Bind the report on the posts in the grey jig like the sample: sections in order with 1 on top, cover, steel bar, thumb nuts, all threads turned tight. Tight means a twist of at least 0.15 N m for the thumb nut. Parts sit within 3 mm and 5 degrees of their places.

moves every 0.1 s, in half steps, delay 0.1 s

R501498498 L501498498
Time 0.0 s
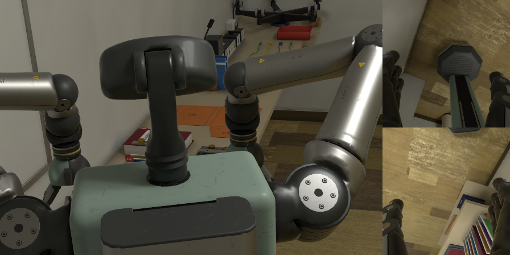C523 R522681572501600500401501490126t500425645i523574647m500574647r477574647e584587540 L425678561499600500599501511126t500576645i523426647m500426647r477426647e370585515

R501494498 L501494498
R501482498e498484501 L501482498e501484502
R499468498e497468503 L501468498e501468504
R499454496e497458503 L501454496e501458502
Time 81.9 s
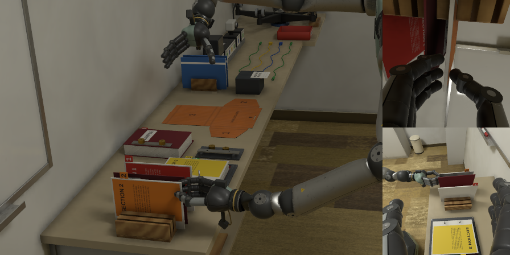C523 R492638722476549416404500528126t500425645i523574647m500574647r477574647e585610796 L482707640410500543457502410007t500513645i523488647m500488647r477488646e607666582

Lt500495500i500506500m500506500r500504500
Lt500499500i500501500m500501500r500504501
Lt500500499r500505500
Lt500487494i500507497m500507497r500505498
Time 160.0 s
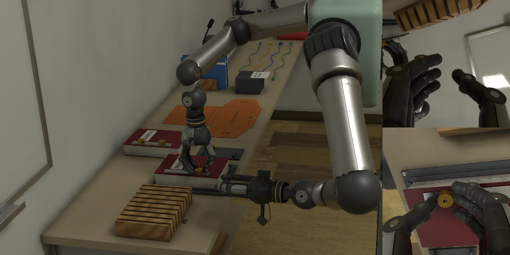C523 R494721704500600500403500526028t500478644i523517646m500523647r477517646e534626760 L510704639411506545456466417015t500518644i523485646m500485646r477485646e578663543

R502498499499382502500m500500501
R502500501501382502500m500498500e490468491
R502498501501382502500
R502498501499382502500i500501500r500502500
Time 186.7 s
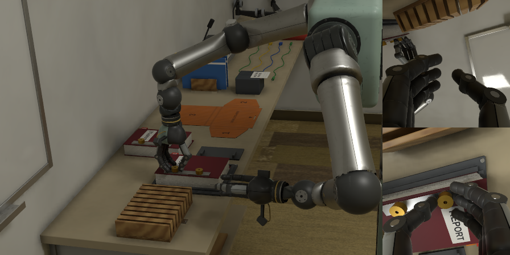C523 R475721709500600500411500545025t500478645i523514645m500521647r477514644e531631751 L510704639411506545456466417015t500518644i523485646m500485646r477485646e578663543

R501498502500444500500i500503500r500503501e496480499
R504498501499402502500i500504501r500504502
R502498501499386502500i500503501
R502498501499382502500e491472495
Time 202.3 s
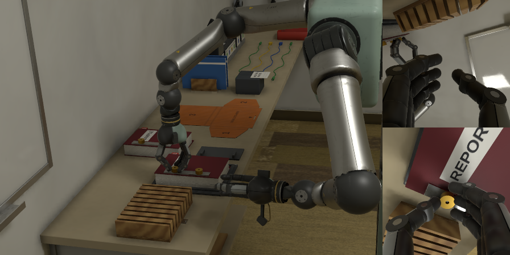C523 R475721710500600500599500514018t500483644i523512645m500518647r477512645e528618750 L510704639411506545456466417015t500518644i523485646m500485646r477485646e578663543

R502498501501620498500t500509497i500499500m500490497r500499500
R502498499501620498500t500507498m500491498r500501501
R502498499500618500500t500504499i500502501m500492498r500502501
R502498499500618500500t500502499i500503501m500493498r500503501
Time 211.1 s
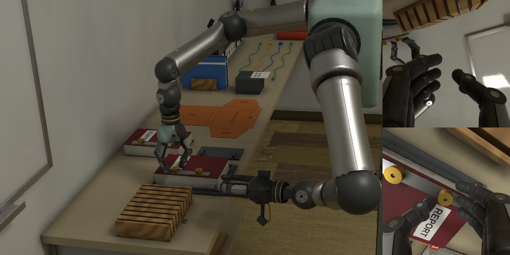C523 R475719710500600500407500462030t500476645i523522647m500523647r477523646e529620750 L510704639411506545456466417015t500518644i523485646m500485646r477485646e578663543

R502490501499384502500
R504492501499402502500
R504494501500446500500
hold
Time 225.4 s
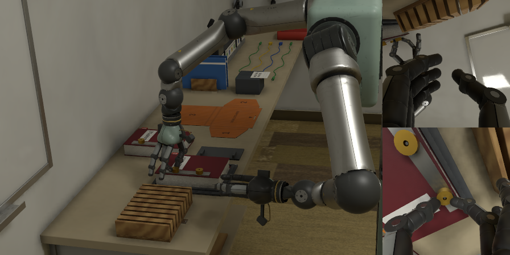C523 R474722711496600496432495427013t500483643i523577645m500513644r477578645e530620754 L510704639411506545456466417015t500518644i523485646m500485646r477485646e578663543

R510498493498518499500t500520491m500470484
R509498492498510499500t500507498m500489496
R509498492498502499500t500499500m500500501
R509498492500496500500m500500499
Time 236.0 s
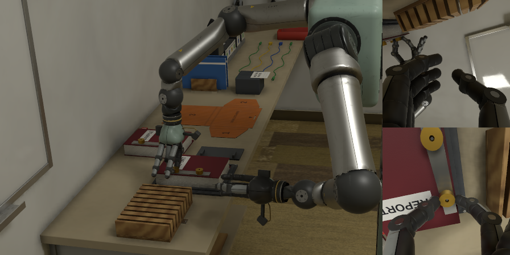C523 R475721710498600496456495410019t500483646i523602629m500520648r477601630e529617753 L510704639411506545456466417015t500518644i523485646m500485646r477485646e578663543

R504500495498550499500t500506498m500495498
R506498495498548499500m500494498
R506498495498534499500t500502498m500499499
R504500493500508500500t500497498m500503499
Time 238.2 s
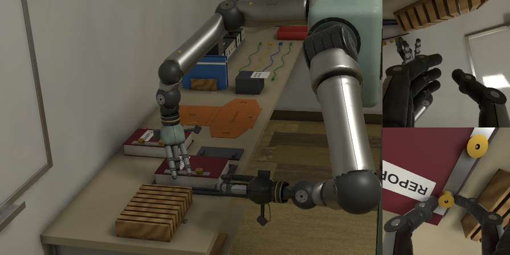C523 R475721710501600495524494403021t500480645i523602629m500519647r477601630e527612750 L510704639411506545456466417015t500518644i523485646m500485646r477485646e578663543

Rt500511496i500498502m500480492r500499500
Rt500522490i500495504m500463481r500497503
Rt500530484i500494505m500454470r500494505
Ri500494505m500456471r500494505
R501498502i500494505m500457472r500493505
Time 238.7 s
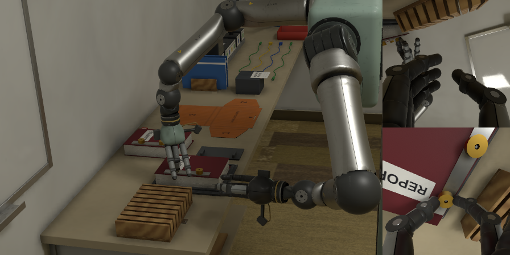C523 R475721709501600495524494403017t500482644i523599632m500516646r477598633e527612749 L510704639411506545456466417015t500518644i523485646m500485646r477485646e578663543

R501498502500510500500i500493505m500458473r500494504
R501498502500530500500t500528485i500493505r500496503
R503498503500546500500i500493504r500495503
R506498502500550500500i500493504r500495503
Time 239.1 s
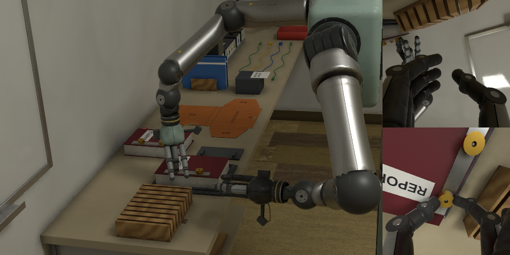C523 R475722709501600494515494401016t500483644i523591638m500516646r477590639e528613750 L510704639411506545456466417015t500518644i523485646m500485646r477485646e578663543

R508498502500550500500t500527486i500493504m500460474r500497502
R508496500501550498500t500526487i500493504m500461476r500497502
R511496499499550498500t500525487i500493503m500462476
R511498497498550499500m500462477r500499500
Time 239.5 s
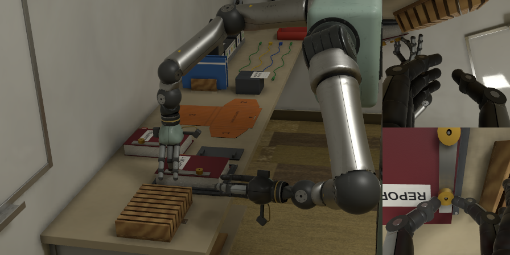C523 R474722710498600495479495402014t500483644i523583643m500515646r477587641e529616752 L510704639411506545456466417015t500518644i523485646m500485646r477485646e578663543

R511498497500542500500i500496501e501506502
R514498494499528498500t500523489m500467480
R515496492499518498500t500520490m500469482r500497501
R517498492499516498500t500519491m500471484r500495502
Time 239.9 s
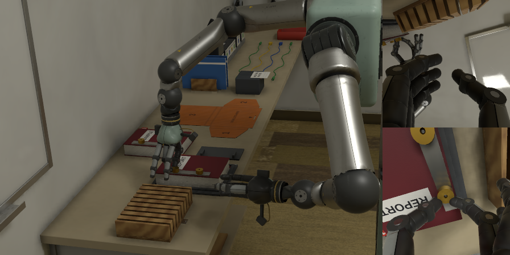C523 R474722711496600495450494413009t500485643i523577645m500512645r477585642e530617754 L510704640411506545456466417015t500518644i523485646m500485646r477485646e578663543

R515498490499516498500t500518492m500473485
R515498490499516498500t500517492m500474486r500495502
R515498490499522498500t500516492m500474486
R515498490499536498500t500516493m500475487
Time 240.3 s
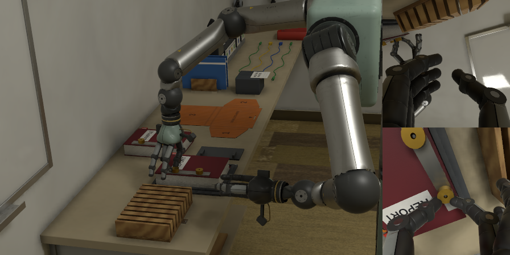C523 R474722711496600496441494419010t500485644i523577645m500512645r477581644e530618754 L510704639411506545456466417015t500518644i523485646m500485646r477485646e578663543

R513498491499530498500t500508497m500487495r500500501
R514498489498506499500t500501500m500499500r500502499
R512498489500482500500t500499500m500499500
R511498491500464500500m500499499
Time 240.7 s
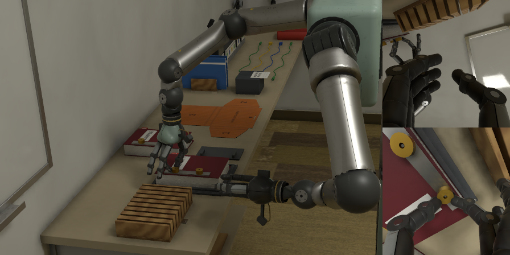C523 R474721711496600496427494431013t500484644i523577645m500514646r477579645e530620755 L510704639411506545456466417015t500518644i523485646m500485646r477485646e578663543

R509500492500456500500t500499500m500498499
R506500495498456499500i500502499m500499499r500502499
R505500497498460499500t500496500i500505498m500503499r500504498
R505500497500460500500t500494500i500515493m500504499r500513493
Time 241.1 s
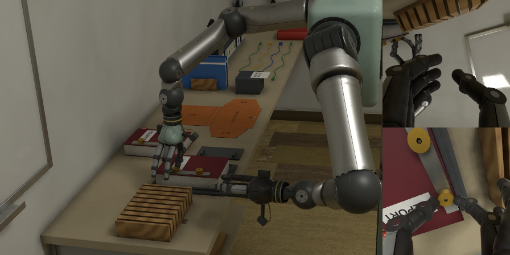C523 R475721710497600495450494414019t500481644i523577645m500518647r477580644e530618754 L510704639411506545456466417015t500518644i523485646m500485646r477485646e578663543

R504500499500460500500t500493500i500515492m500505499r500516490e493484488
R502498501500460500500t500496500i500516490m500503500r500516490
R502498501500446500500t500504500i500513490m500497500r500512491
R502498501499420502500i500510492m500497501
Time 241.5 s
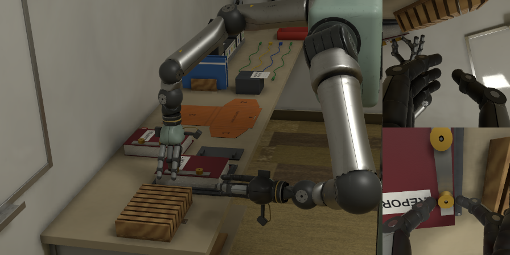C523 R475721709499600494477494403029t500475645i523593637m500522646r477595635e529615752 L510704639411506545456466417015t500518644i523485646m500485646r477485646e578663543

R501498502499424502500m500496500
R501498502501458502500t500504500m500496500
R502498501500490500500t500504500m500495500
R502498501500508500500t500499500m500499500
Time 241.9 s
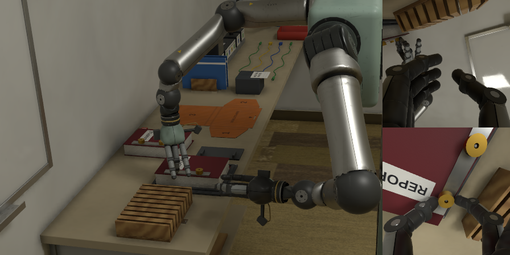C523 R475722710501600495524495403022t500480645i523602630m500519647r477602630e528612750 L510704639411506545456466417015t500518644i523485646m500485646r477485646e578663543

R504498501500520500500t500511496i500498502m500483493r500498502
R503498503500534500500t500522490i500494505m500467482r500495504
R503498503500544500500t500527487m500462477r500494505
R503498503500548500500t500520491i500494505m500470485r500494505
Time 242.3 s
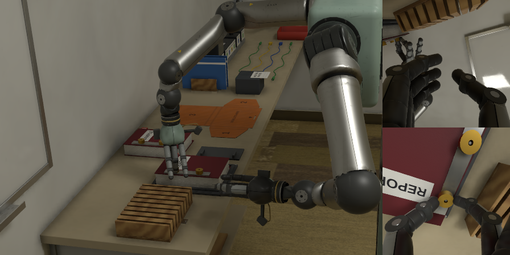C523 R475721709500600494510494401018t500481644i523601631m500517646r477601631e528613751 L510704639411506545456466417015t500518644i523485646m500485646r477485646e578663543

R506498502500548500500i500494505r500494505
R508498500499546498500t500522489i500494505m500468482r500494505e505508506
R509498498499546498500t500525488i500493505m500464479r500493505e503506503
R509498498501546498500t500528485m500460474
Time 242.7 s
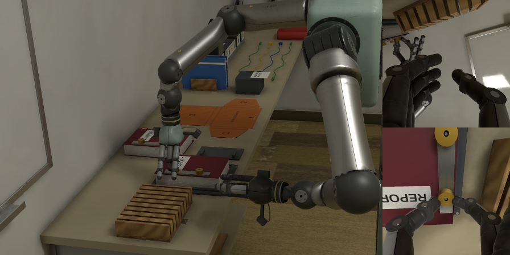C523 R475722710498600495476494403015t500483644i523594637m500516646r477594637e529616753 L510704639411506545456466417015t500518644i523485646m500485646r477485646e578663543

R509498498500540500500t500529484m500458473
R507498498500528500500i500498501r500498501
R507498498498520499500i500497501r500498501
R510496495498516499500
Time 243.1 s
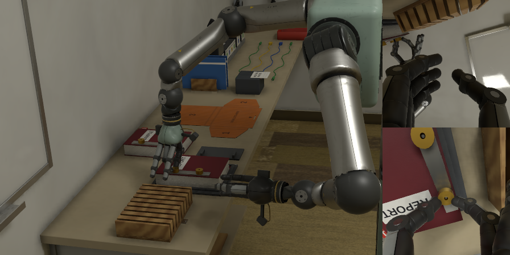C523 R474722710497600496449495414013t500484643i523588640m500514645r477589640e529618754 L510704639411506545456466417015t500518644i523485646m500485646r477485646e578663543

R512496493499516498500t500526486i500496502m500462475r500497502
R510496493499514498500t500525487i500494503m500463477r500496502
R510496493500520500500
R510496493500534500500t500524488i500495502m500464478r500498501
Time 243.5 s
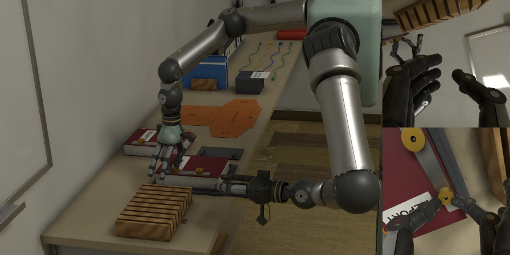C523 R474722711497600496439494421012t500485643i523584642m500514645r477586642e530619754 L510704639411506545456466417015t500518644i523485646m500485646r477485646e578663543

R510496493499528498500t500513495i500499500m500480491r500501500
R511496491499506498500t500499500i500503498m500500501r500502499
R511496491498482499500i500504498m500501500
R511498491500464500500t500499500
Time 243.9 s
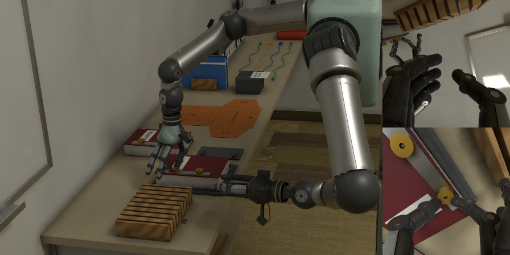C523 R474721711496600497427495431013t500484644i523580644m500514646r477585642e530620755 L510704640411506545456466417015t500518644i523485646m500485646r477485646e578663543

R508500494500456500500t500500499m500500499
R506500495500458500500t500500499
R505498497500460500500t500498499m500500499e495484490
R504498499500460500500t500498500
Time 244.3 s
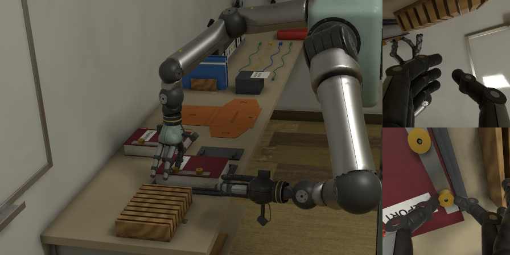C523 R475721710497600496449495414020t500481644i523583642m500518646r477585642e530619754 L510704639411506545456466417015t500518644i523485646m500485646r477485646e578663543

R502498499500460500500t500498500m500500499
R502498501500460500500m500500499
R499498502499446502500t500497501i500519487m500498501r500517487
R501498502499420502500
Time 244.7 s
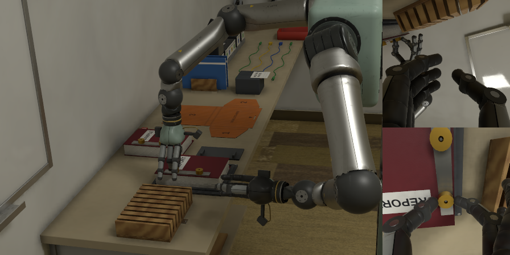C523 R476721709499600495477495403022t500479644i523583642m500518645r477585642e529616752 L510704639411506545456466417015t500518644i523485646m500485646r477485646e578663543

R504498501500422500500
R502498501500458500500t500505499i500506496m500492497r500506496
R501500502500490500500t500517494i500497502m500475488r500497503
R503498503500506500500t500528487i500494505m500461475r500494505
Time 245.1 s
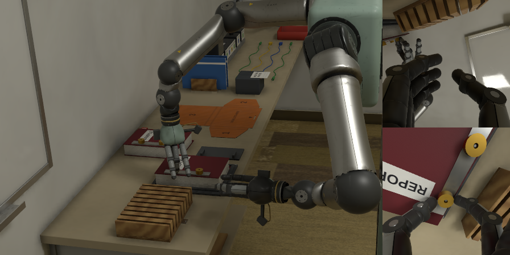C523 R475721709501600495524495403023t500477644i523602630m500518647r477601630e528613750 L510704639411506545456466417015t500518644i523485646m500485646r477485646e578663543

R503498503500520500500t500528486i500492507m500459473
R503498503500536500500t500528486i500494504m500458473r500494505e503502505
R503496503500546500500i500496503r500493505
R508496502500548500500
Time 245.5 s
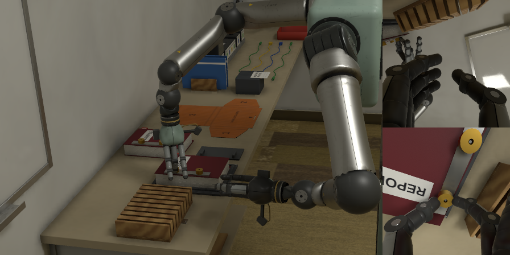C523 R475722709500600494511494401015t500482643i523593637m500515645r477596635e528613750 L510704639411506545456466417015t500518644i523485646m500485646r477485646e578663543

R510496503500548500500i500495503r500493504
R510496501499548498500i500498502r500493504
R511498499499548498500r500493504
R511498499501548498500i500497501r500493504
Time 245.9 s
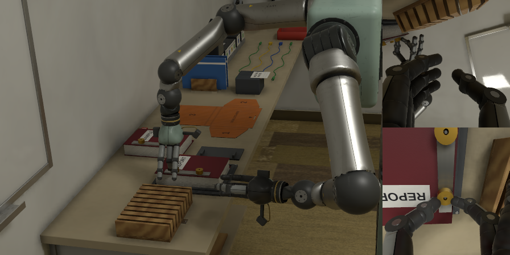C523 R474722710498600495476494403013t500483643i523588641m500514645r477588640e529616753 L510704639411506545456466417015t500518644i523485646m500485646r477485646e578663543

R513496498501542498500
R516498496499530498500i500496502m500462474r500496502
R519500491499520498500t500520489i500495503m500468478r500497501
R520500489499516498500t500517491i500494503m500471481
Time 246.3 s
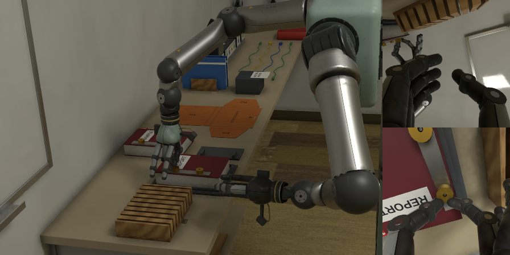C523 R473721711496600496449494414003t500488642i523585642m500509644r477581644e530618754 L510704640411506545456466417015t500518644i523485646m500485646r477485646e578663543

R520498489499514498500t500515492i500496502m500474484r500497501
R520500489499514498500t500514493m500475485
R520500489499522498500i500498501m500476486
R520500489499536498500t500513494m500477487
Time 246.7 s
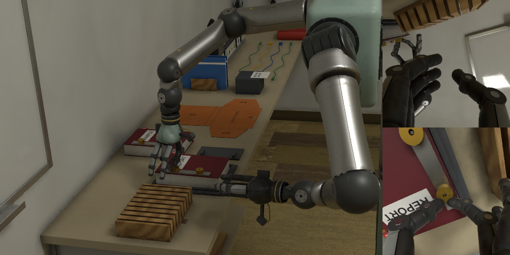C523 R473721711496600496440494420003t500488642i523580644m500509644r477578645e530619755 L510704640411506545456466417015t500518644i523485646m500485646r477485646e578663543

R518500487499532498500t500506497i500499500m500488494
Rt500498500i500501500m500503501r500501500
R518498482497498497500t500497501
R518498482497492497500m500503501e496496493
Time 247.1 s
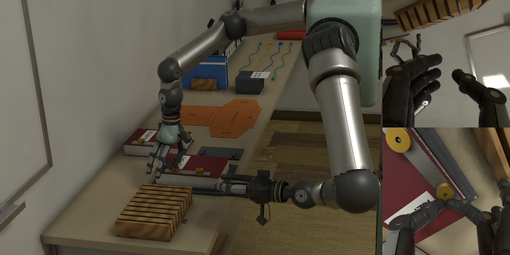C523 R473721712495600497425494434000t500489641i523579645m500507643r477578645e530621755 L510704640411506545456466417015t500518644i523485646m500485646r477485646e578663543

R516500482499492498500t500497501m500502501
R516500482498492499500t500497500m500502500r500499500
R516500482498484499500t500494500m500505500
R516500482499468498500t500494500m500506500
